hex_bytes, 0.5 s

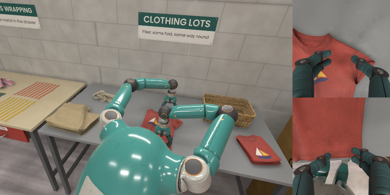R 123 772 733, 0 100 -1, 97 0 -25, 48, tips 0 -33 146, 12 32 147, -12 32 146. L 205 770 1066, -1 100 0, 97 1 -25, 47, tips 0 33 145, 12 -32 147, -12 -32 147. Base. Camera 828, 2 52 85, 100 -4 0

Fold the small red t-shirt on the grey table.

7FE7EA97B7FE7FD7F19DF8008008008008008008008008007D27EF9827EB8107E49FE800800800800800800800800800800800800
